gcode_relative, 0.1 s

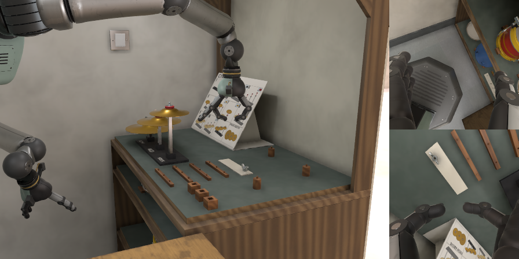R 572 -569 977, -1 0 -100, -34 94 0, 25, tips 0 -22 129, 23 102 130, 0 20 131, -23 102 130. L 208 -81 712, 53 15 -83, 37 -93 6, 126, tips 0 76 145, 23 -74 147, 0 -74 147, -23 -74 147. Base. Camera -594 -1017 1254, 87 44 -24, 45 -89 -1

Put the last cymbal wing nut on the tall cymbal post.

T1 G91 G1 X-7.1 Y-9.4 Z-13.7 A0.1 B0.0 C4.0 S26.2
